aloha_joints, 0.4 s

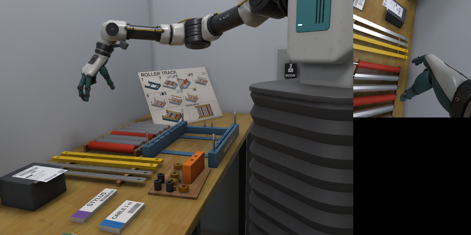R joints 9 76 77 77 -70 -32, 392 -666 228, -17 -23 -96, 94 25 -23, 96, tips 15 -12 123, 23 106 124, 6 106 125, -10 40 66, -21 39 60. Torso joints 410. Base. Camera 660 472 380, -45 -87 -22, -88 47 -4
[0.165, 1.323, 1.351, 1.352, -1.228, -0.560, 1.00, 0.015, -0.012, 0.123, 0.023, 0.106, 0.124, 0.006, 0.106, 0.125, -0.010, 0.040, 0.066, -0.021, 0.039, 0.060, 0.410, 0.000, 0.000, 0.000]

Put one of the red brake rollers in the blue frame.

[0.281, 1.138, 1.244, 1.298, -1.421, -0.873, 1.00, 0.015, -0.012, 0.123, 0.023, 0.106, 0.124, 0.005, 0.106, 0.125, -0.010, 0.040, 0.066, -0.021, 0.039, 0.060, 0.409, 0.000, 0.000, 0.000]
